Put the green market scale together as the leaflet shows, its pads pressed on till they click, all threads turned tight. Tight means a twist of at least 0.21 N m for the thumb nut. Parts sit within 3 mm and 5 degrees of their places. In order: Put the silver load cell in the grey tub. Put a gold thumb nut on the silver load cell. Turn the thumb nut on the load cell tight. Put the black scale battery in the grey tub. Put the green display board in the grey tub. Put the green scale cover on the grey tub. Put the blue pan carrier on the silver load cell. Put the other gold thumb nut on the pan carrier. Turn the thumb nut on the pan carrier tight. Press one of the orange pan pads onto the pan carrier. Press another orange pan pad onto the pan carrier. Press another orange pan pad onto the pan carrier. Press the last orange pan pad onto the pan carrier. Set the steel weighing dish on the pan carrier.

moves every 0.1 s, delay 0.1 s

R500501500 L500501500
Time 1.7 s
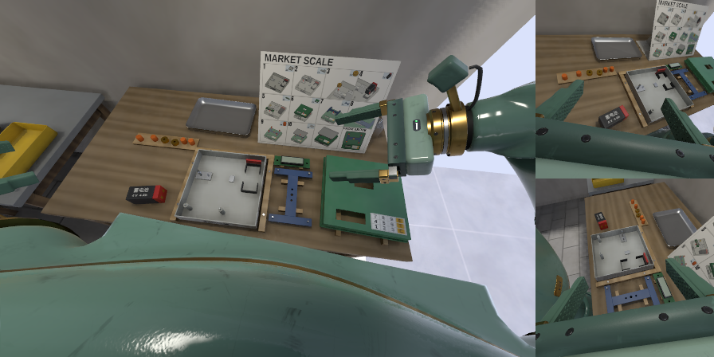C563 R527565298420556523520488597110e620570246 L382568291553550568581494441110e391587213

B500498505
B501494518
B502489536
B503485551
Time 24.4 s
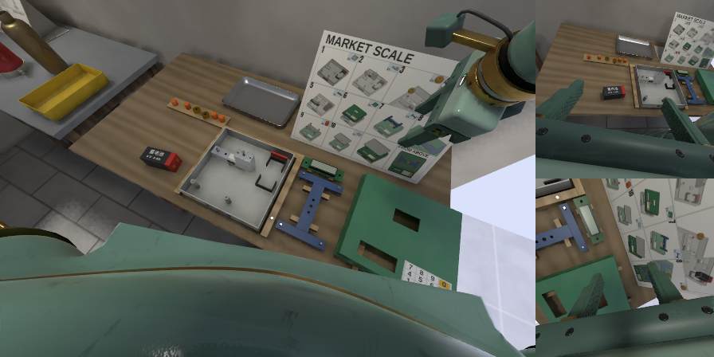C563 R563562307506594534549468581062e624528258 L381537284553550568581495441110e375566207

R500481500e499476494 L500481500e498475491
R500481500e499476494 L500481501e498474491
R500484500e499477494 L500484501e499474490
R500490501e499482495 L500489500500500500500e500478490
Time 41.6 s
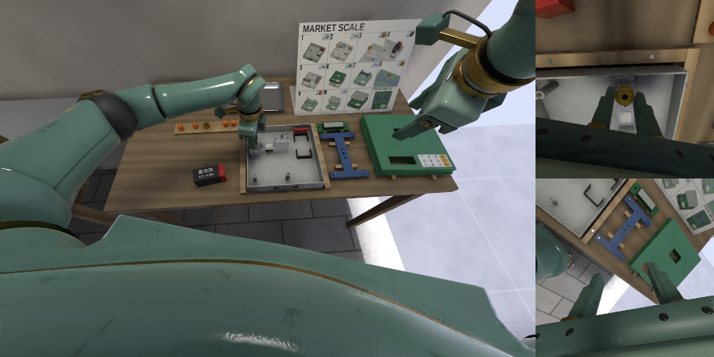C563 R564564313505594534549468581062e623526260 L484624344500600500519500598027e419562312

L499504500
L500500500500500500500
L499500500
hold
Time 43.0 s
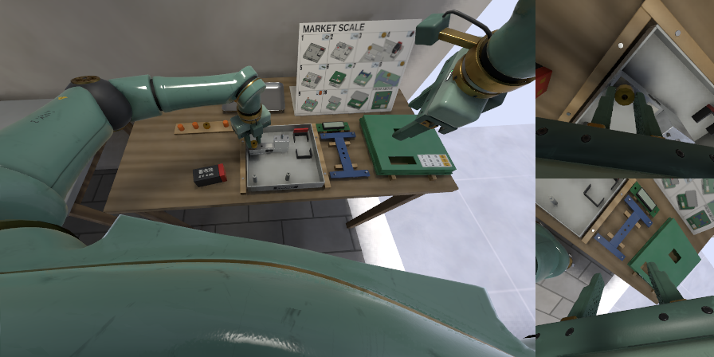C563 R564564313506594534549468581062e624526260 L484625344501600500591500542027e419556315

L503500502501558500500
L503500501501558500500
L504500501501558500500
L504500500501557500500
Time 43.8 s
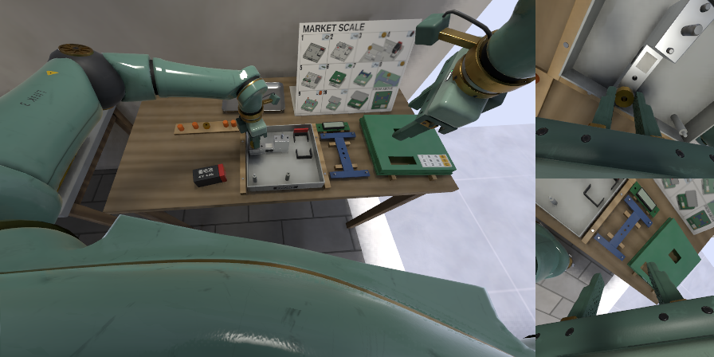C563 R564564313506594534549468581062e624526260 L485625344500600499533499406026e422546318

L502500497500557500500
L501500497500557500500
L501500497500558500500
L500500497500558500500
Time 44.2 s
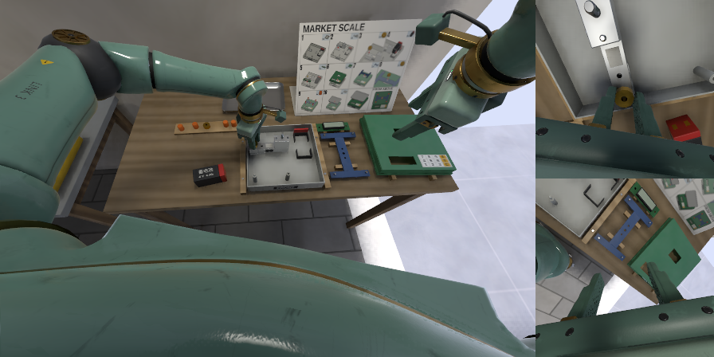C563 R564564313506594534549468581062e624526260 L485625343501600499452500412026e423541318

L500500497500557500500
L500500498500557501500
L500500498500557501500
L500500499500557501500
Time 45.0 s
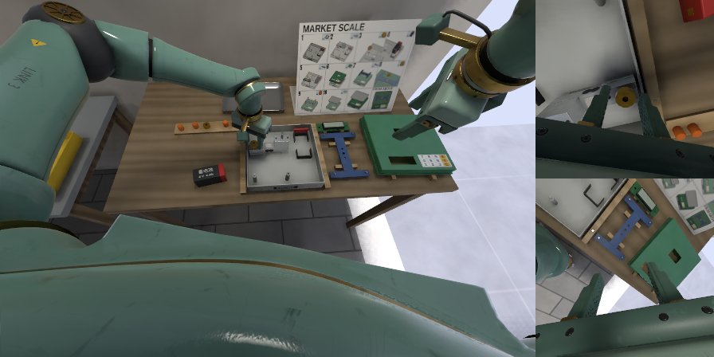C563 R564564313505594534549468581062e623526260 L484625343500600499411500545041e425535320

L500501500500496501500
L500501500500477500500
L501501500500456500500
L500501501500445500500
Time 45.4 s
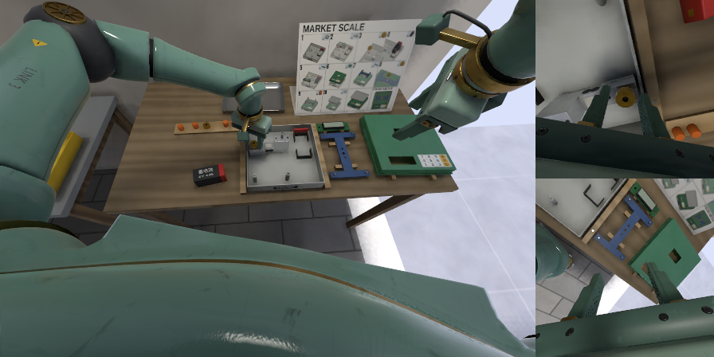C563 R564564313506594534549468581062e624526260 L484625343500600499409500542041e425535319

L501500501500443499500
L500500501500443499500e494512498
L500501500500443499500
L500501500500443500500
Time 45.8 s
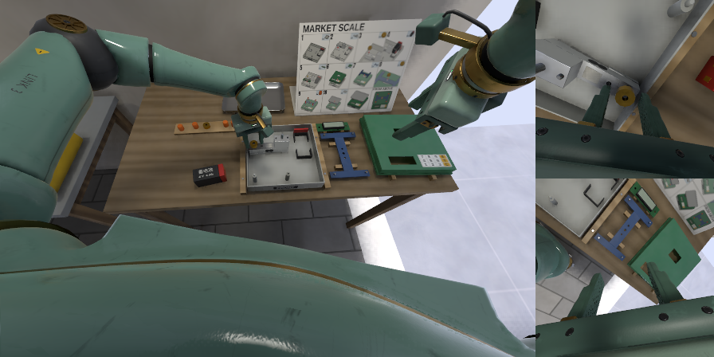C563 R564564313505594534549468581062e624526260 L485625343500600499411500455041e424539319

L501501499500444500500
L501500500500444499500
L500501500500443499500
L499501500500443500500
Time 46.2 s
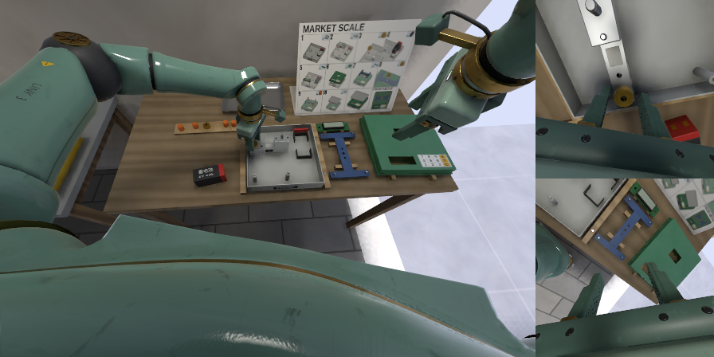C563 R564564313505594534549468581062e624526260 L485625343501600499463499407041e422543318

L500501499500444500500
L500500499500444500500
L500500500500443500500
L500501500501443500500
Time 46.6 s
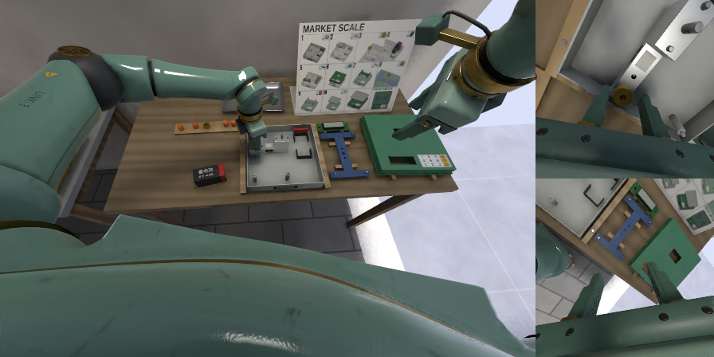C563 R564564313505594534549468581062e624526260 L485625344501600499553499415041e421547317

L500501500501443500500
L500501499500443499500
L500501500500444499500
L499501500500444500500
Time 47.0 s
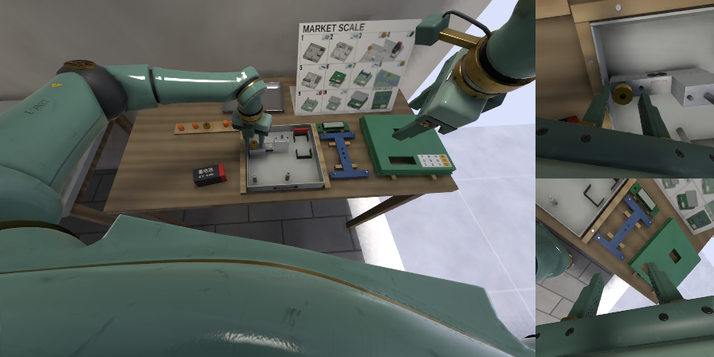C563 R564564313505594534549468581062e624526260 L485625344501600500599499483041e420552316

L500501499500443500500
L500500499500443500500
L500500499500444500500
L500501500500444500500
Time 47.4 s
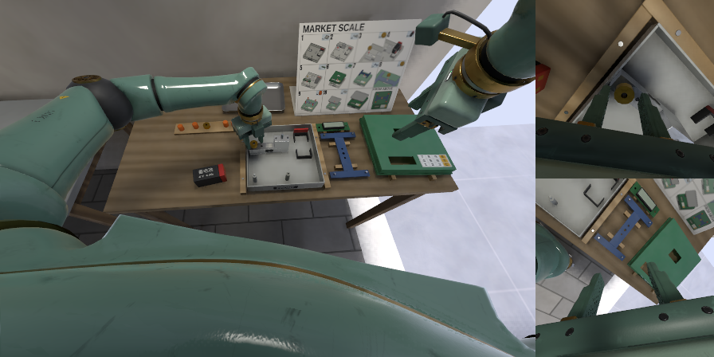C563 R564564313505594534549468581062e624526260 L485625344500600500585500553041e419557314

L500501500500443499500
L500501499500443499500e500509496
L499501499500443500500
L500501499500444500500
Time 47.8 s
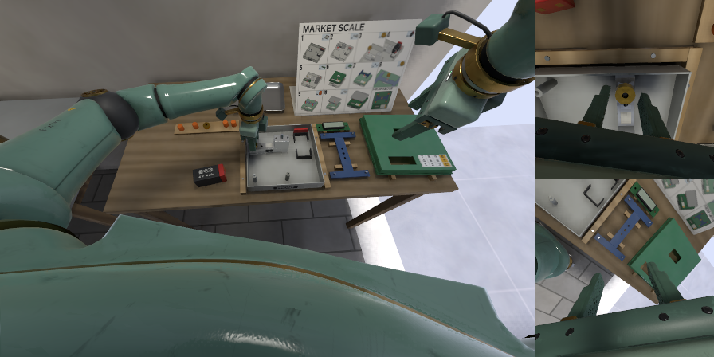C563 R564564313505594534549468581062e624526260 L485625344500600500507500600041e420562312

L500501499500447500500
L500500499500467500500
L500500500500487500500
hold
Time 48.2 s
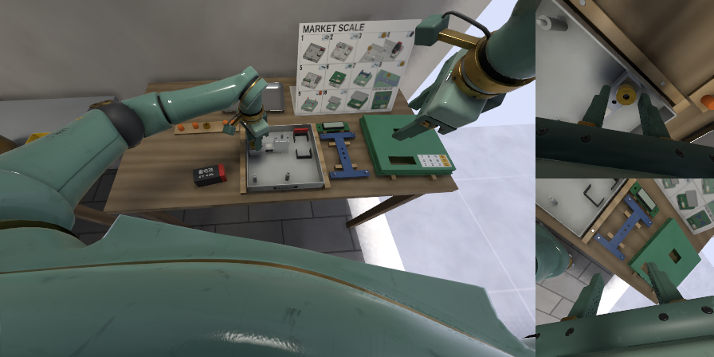C563 R564564313505594534549468581062e624527260 L485625344500600499443500582041e421566311

hold
L500501499500501500478
hold
hold
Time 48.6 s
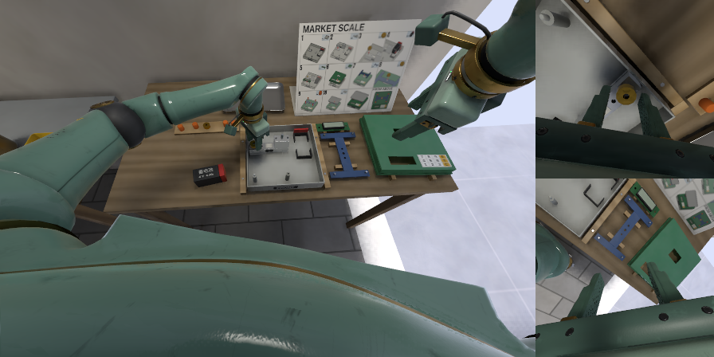C563 R564564313505594534549468581062e624527260 L485625344500600499440500580039e421566311

hold
L500500499500504500500
L500500499500523500500
L500500499499544500500
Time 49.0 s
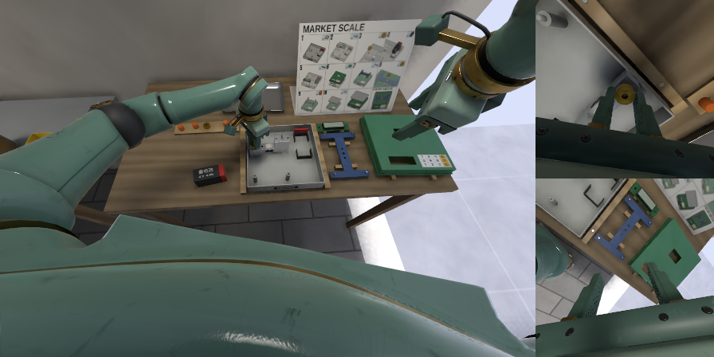C563 R564564313506594534549468581062e624527260 L485625344499600499441500581027e421566311

L500500499499555500500
L500500499500557500500
L500500499500557500500
L500500499500556500500
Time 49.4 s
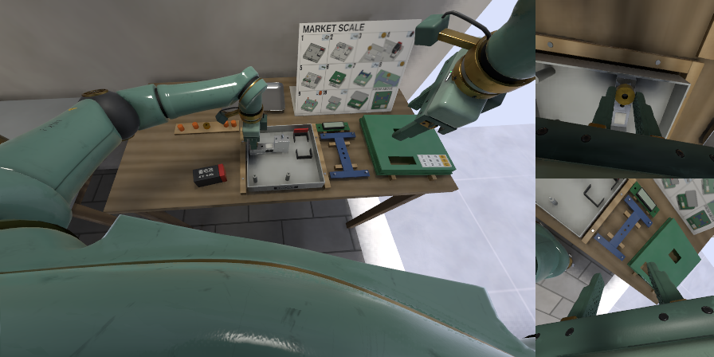C563 R564564313506594534549468581062e624527260 L485625344500600499510501599026e420561313

L500500500500556500500
L500500500500557501500
L500500500500557501500
L501500500500557501500
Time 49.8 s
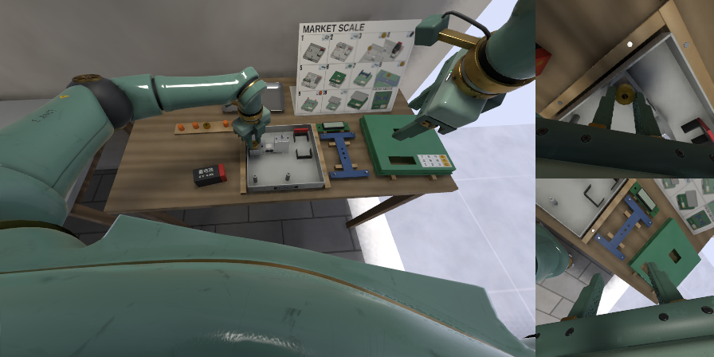C563 R564564313506594534549468581062e624527260 L485625344500600499580501560026e420555315

L501500500499557500500
L501500500499557500500
L501500500500557500500
L501500500500557500500
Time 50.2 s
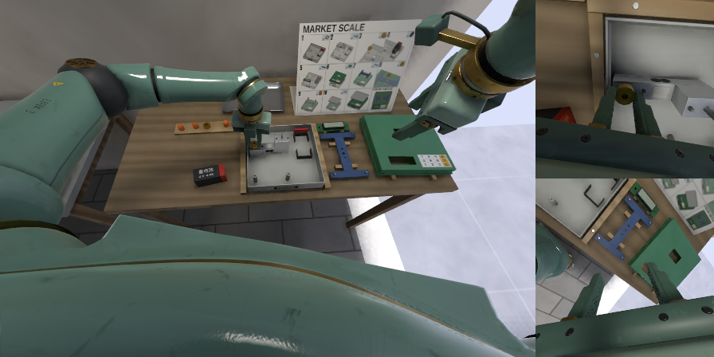C563 R564564313506594534549468581062e624527260 L485625344500600498598500480026e421550317

L501500500500557500500
L501500500500556500500
L502500500500556500500
L502500500500557500500
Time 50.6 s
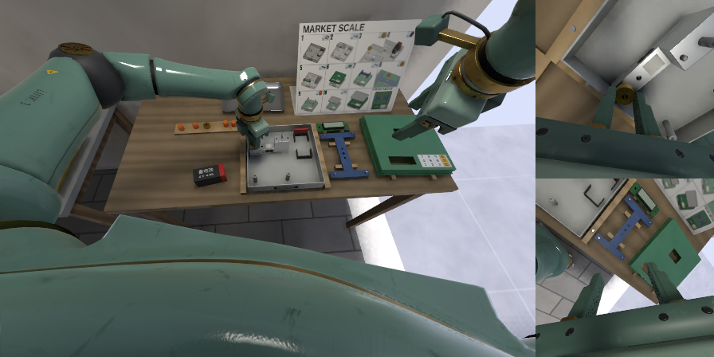C563 R564564313506594534549468581062e624527260 L484625344499600499552500414026e422545318

L502500500499557500500
L502500499499557500500
L502500499499557500500
L502500499499557500500
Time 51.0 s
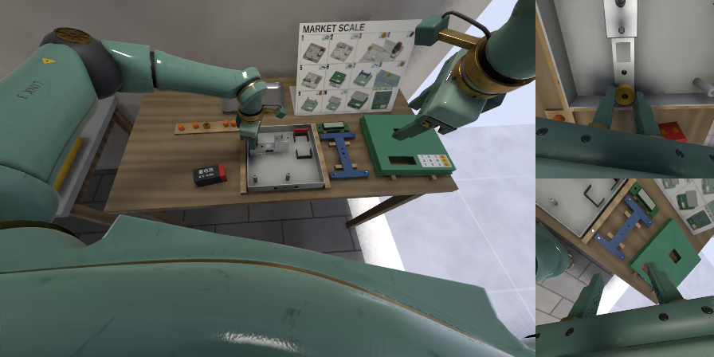C563 R564564313506594534549468581062e624527260 L484625344499600499471499404026e424541319

L502500499499557500500
L501500499499557500500
L501500499499557500500
L501500499499557500500
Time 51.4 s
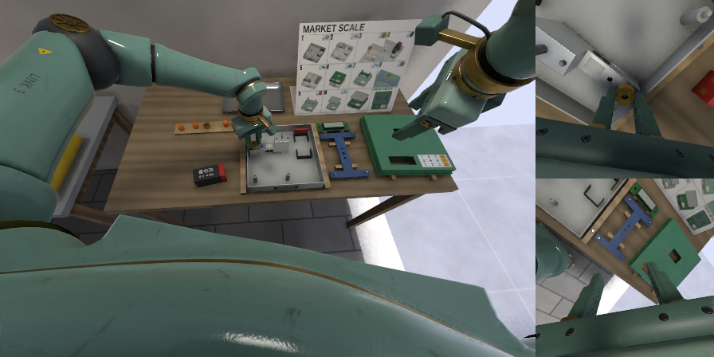C563 R564564313506594534549468581062e624527260 L485626344499600500415499448026e425537319

L501500499499557500500
L501500499500553500515
L501500499500534500500
hold
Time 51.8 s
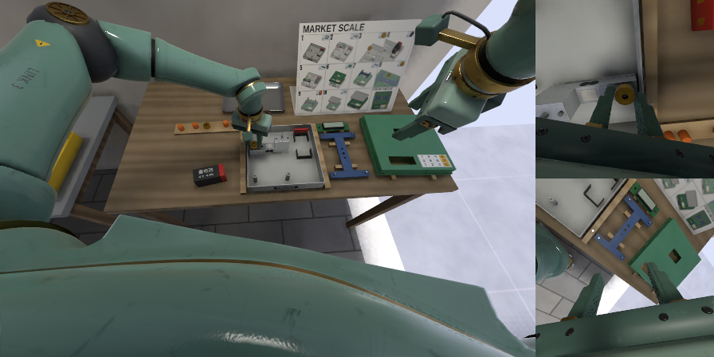C563 R564564313506594534549468581062e624527260 L485626344500600500407500537041e426535320

hold
L499501499500496500500
L499501499500477500500
L500501499500456500500
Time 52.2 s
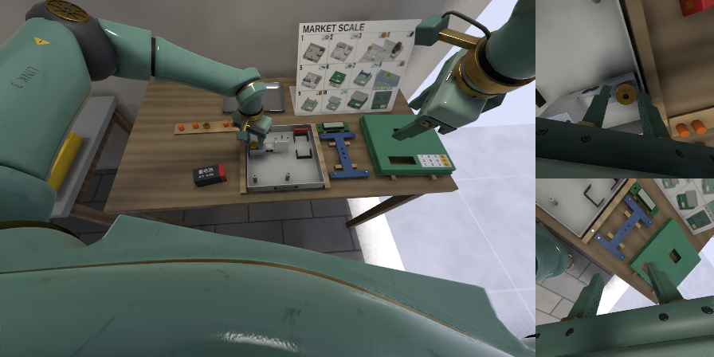C563 R564564313505594534549468581062e624527260 L485625344500600499411500546041e426534320

L500500500500445500500
L500501499501443500500
L500501499501443500500
L500500499500443500500
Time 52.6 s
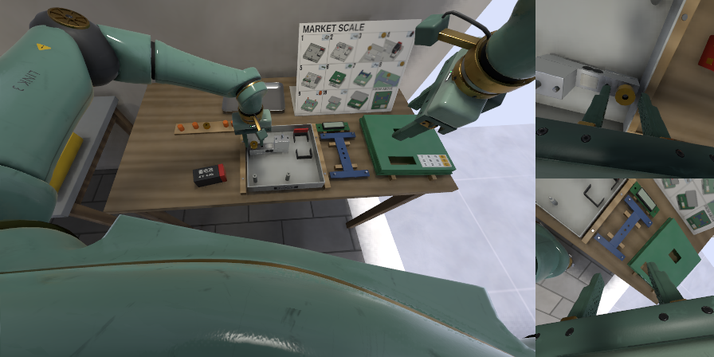C563 R564564313505594534549468581062e624527260 L485625344499600499401499485041e425537319

L500500500500443500500
L499501499501443500500
L500501499501444500500
L500501499501444499500
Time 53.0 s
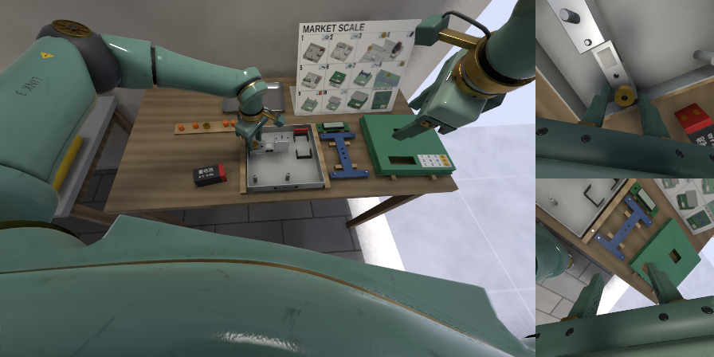C563 R564564313505594534549468581062e624527260 L485625343499600499454499411041e424540319

L500501500501443500500
L500501500501443500500
L500500500500443500500
L500501499500444499500
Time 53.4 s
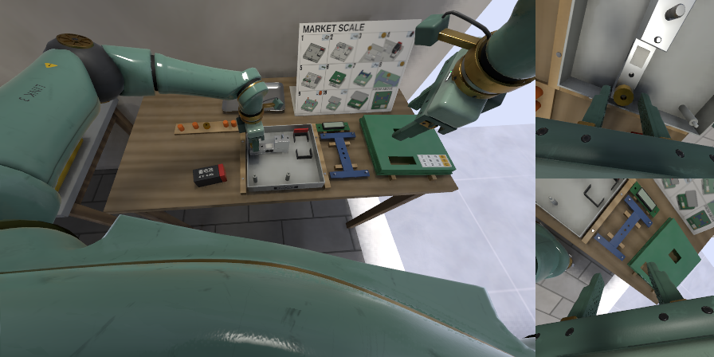C563 R564564313505594534549468581062e624527260 L485626343499600499525499403041e423544318

L500501500501444500500e494514496
L500501499501443500500
L500500499501443500500
L500500500501444500500
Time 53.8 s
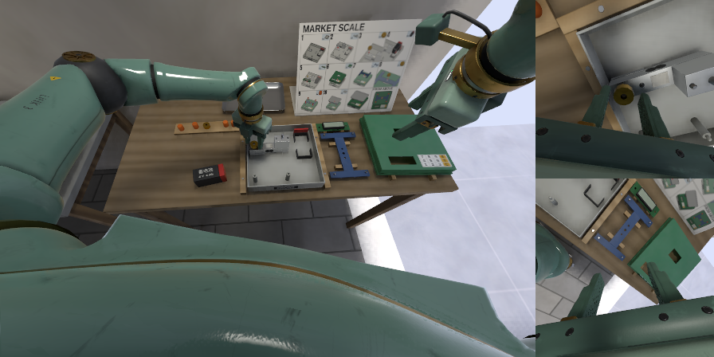C563 R564564313505594534549468581062e624526260 L485625343500600499593500463041e421549317

L500501500500444500500
L500501499500443500500
L500501499501443500500
L500501500501443500500
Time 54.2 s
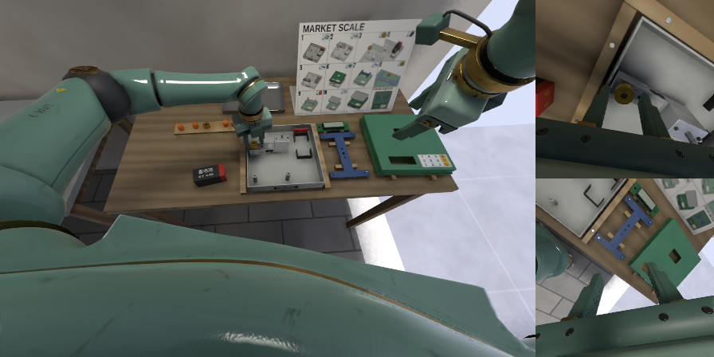C563 R564564313505594534549468581062e624526260 L485625343500600499594501534041e420554315

L500501500501444500500
L500501500500444500500
L500500499500443500500
L500500499501443500500
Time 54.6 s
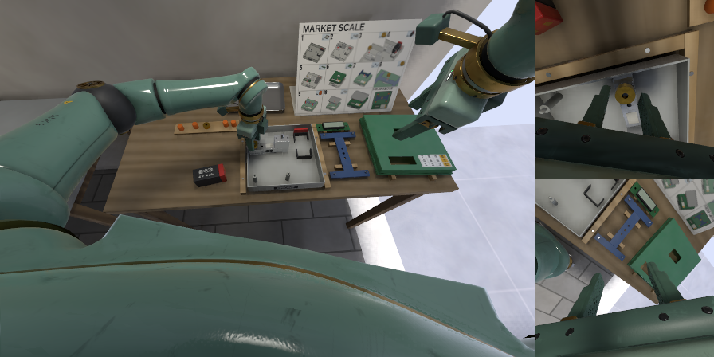C563 R564564313505594534549468581062e624526260 L485625343500600499528501596041e420559313

L500501499501444500500
L500501500501448500500
L500501500500466500500
hold
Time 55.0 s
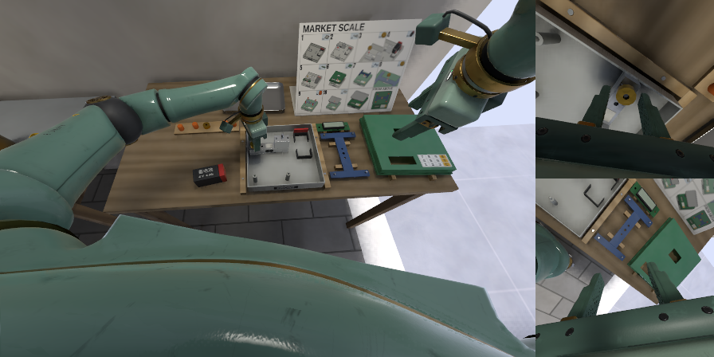C563 R564564313505594534549468581062e624526260 L485625343500600499457500590041e420565311

hold
hold
L500500500501500500478
hold
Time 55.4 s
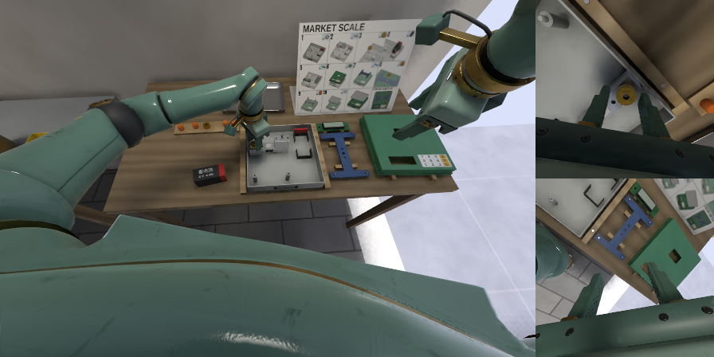C563 R564564313505594534549468581062e624526260 L485625343499600499440501580041e421566311

L499501499500500500500
hold
L500501499499513500500
L500501499499535500492
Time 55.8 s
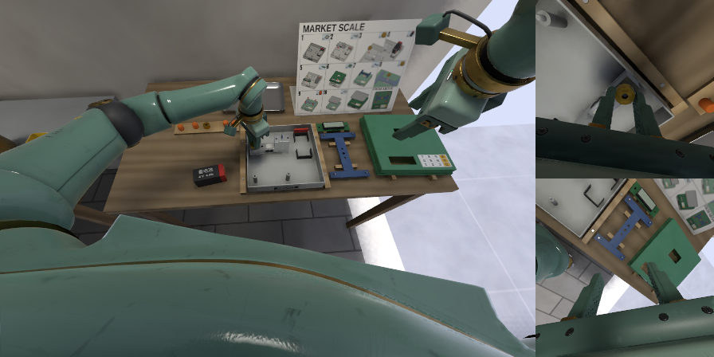C563 R564564313505594534549468581062e624526260 L485625344499600500440500580026e420566311

L501501499500551500500
L500501499500556500500
L500501499499556500500
L500501499499556501500
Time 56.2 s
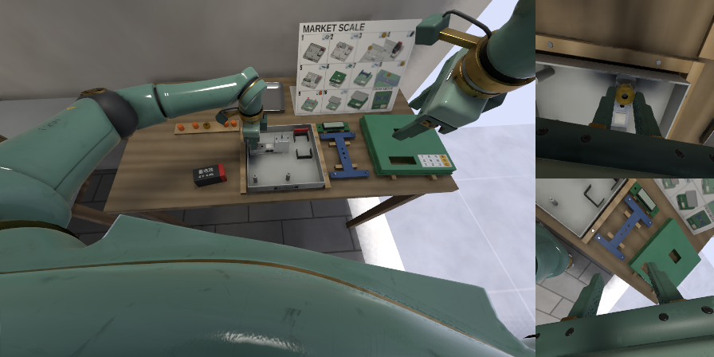C563 R564564313506594534549468581062e624526260 L485625343500600499510501599026e420561313

L500501499500557501500
L500501499500557500500
L500501499499557500500
L500501500499557500500
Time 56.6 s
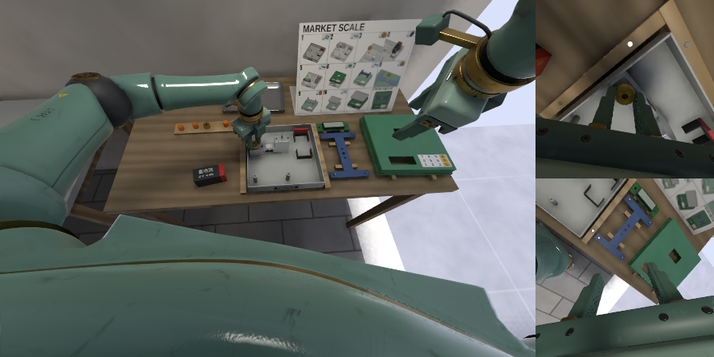C563 R564564313506594534549468581062e624526260 L485625343500600499580501559026e420555315

L501501500500557500500
L501501500500556500500
L501501500500556500500
L501501500500557500500
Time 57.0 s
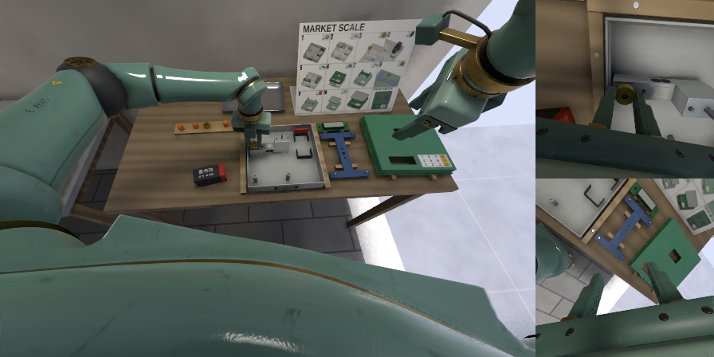C563 R564564313506594534549468581062e624526260 L485625343500600499598500481026e421550317

L501501500500557500500
L501501500499557500500
L501501500499557500500
L501501499500557500500
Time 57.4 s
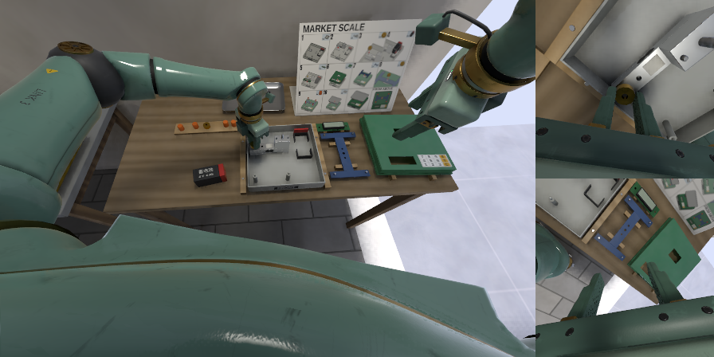C563 R564564313506594534549468581062e624526260 L484625343499600498560499420026e422545318

L501501499500557500500
L501501499499557500500
L501501499499557500500
L501501499499557500500
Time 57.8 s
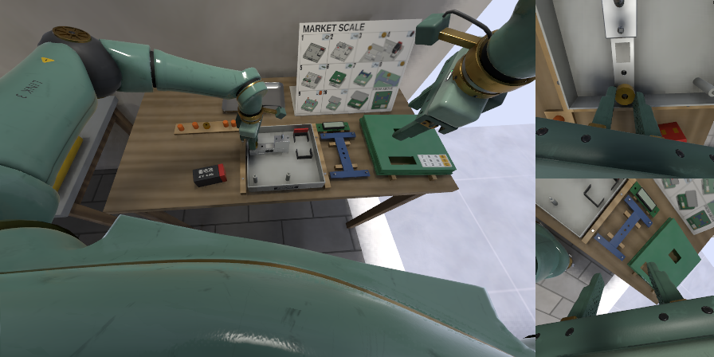C563 R564564313506594534549468581062e624526260 L484625344499600499471499404026e423541319

L501501499499557500500
L501501499499557500500
L501501499499557500500
L501501498499557500500
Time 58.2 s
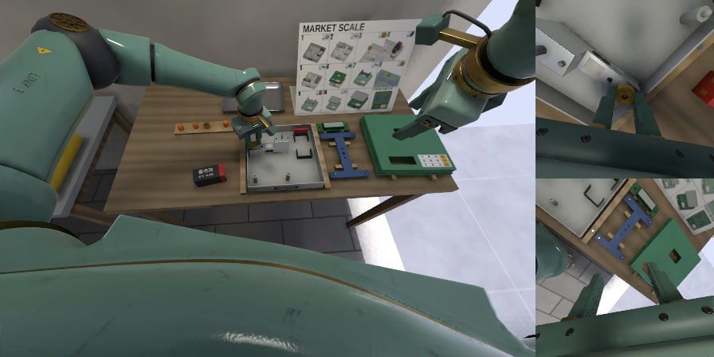C563 R564564313506594534549468581062e624526260 L484626344499600499409499457026e425538319

L501501498499556500500
L501501498500556501500
L501501498500544501515
L500501499499523500500
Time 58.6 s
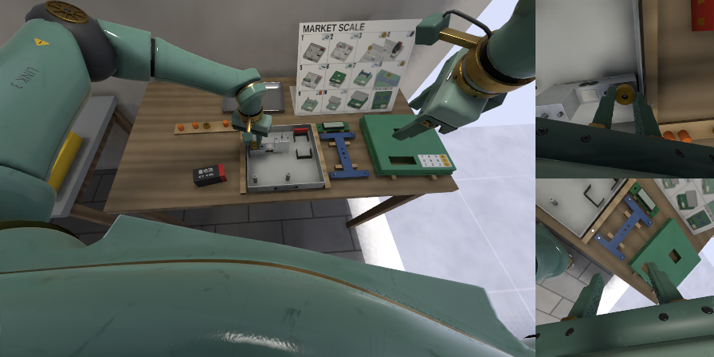C563 R564564313506594534549468581062e624526260 L485626344499600500407499536026e426535320

L500500500
L500500500500500500500
L500500500501487500500
L500500500500465500500
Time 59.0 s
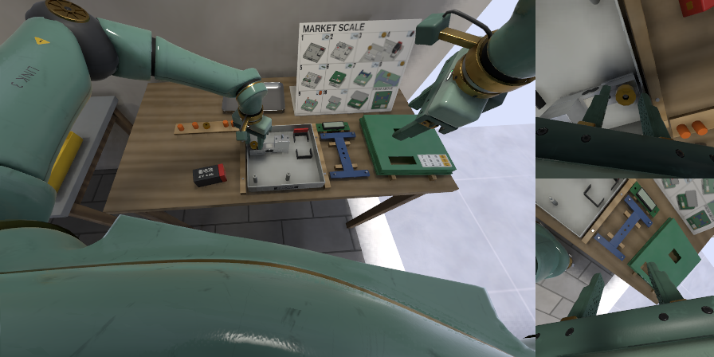C563 R564564313505594534549468581062e624526260 L485626343500600499412500547041e427534320

L499501499500449500500
L499501499500444500500
L500501499501443500500
L501501500501443500500
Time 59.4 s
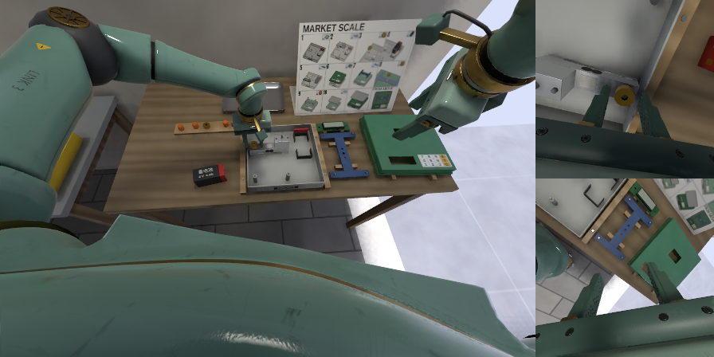C563 R564564313505594534549468581062e624526260 L485626343499600499403499475041e426536319

L500500500500443500500
L500500500500443500500
L499501499501444500500
L500501499501444500500
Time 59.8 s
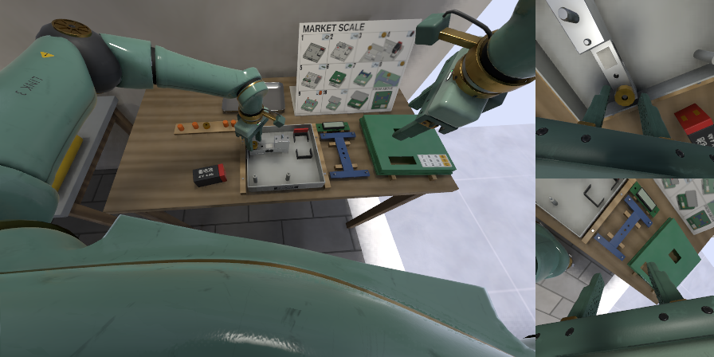C563 R564564313505594534549468581062e624526260 L485625343499600499454498411041e425539319

L500501499501443500500
L500501500501443500500
L500501500501443500500
L500500500500443500500
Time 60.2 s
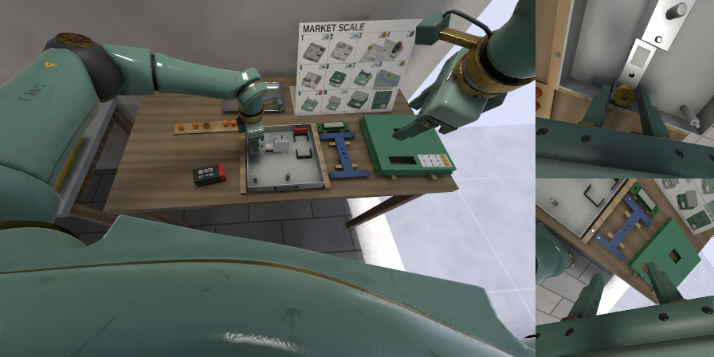C563 R564564313505594534549468581062e624526260 L485626343499600499535499406041e423543318

L500501499500443500500
L500501500501444500500e495514496
L500501499501444500500
L500501499501443500500
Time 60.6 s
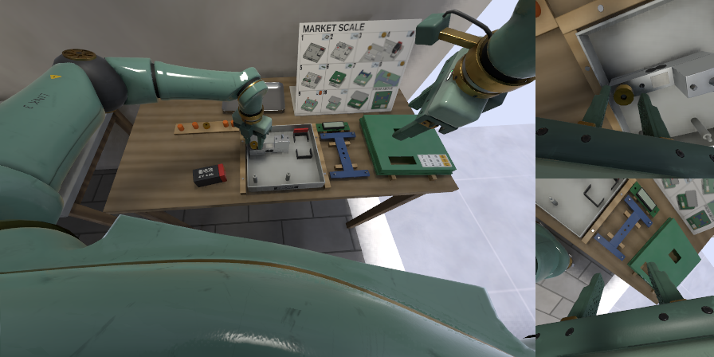C563 R564564313505594534549468581062e624526260 L485626343499600498589500454041e422548317

L500500500501443500500
L500500500501444500500
L500501499501444500500
L500501499501443500500
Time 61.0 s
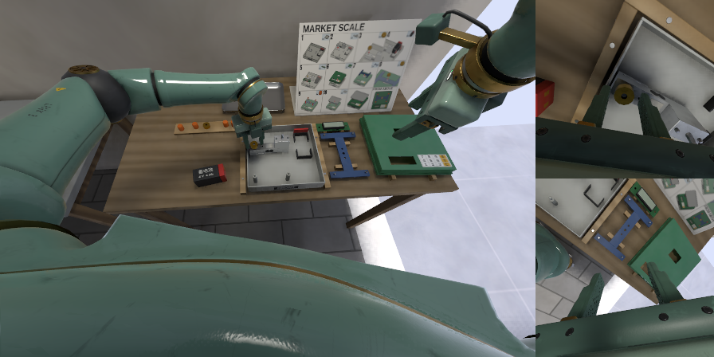C563 R564564313505594534549468581062e624526260 L485625343500600499590501544041e420553316

L500501500500443500500
L500501500500443500500
L500501500501444500500
L500500500501444500500
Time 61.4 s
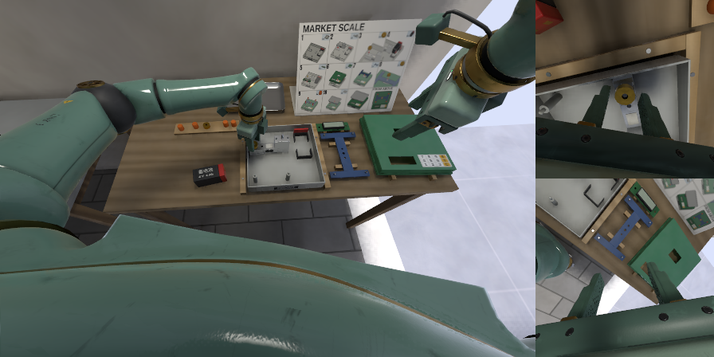C563 R564564313505594534549468581062e624526260 L485626343500600499527501596041e420558314

L500500499501443500500
L500501499500443500500
L500501499500456500500
L500501500500478500500
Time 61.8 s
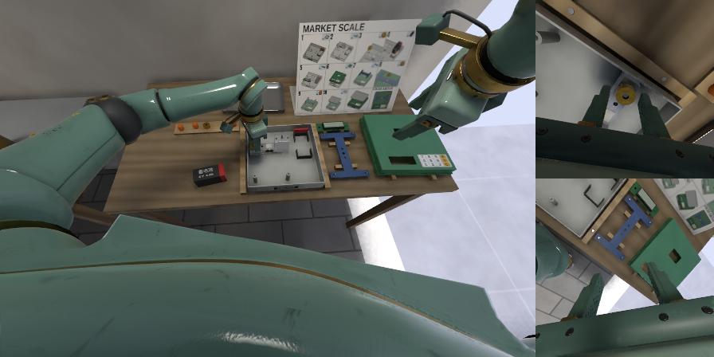C563 R564564313505594534549468581062e624526260 L485626343500600499456501590041e420564311

hold
hold
hold
L500500499501501500478
hold
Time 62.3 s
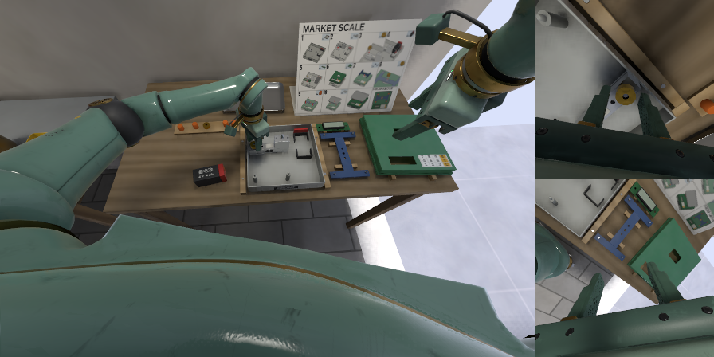C563 R564564313505594534549468581062e624526260 L485626343500600499440501580041e421565311

L499501500500500500500
L500501499
L500501499499512500500
L500501499499535500500
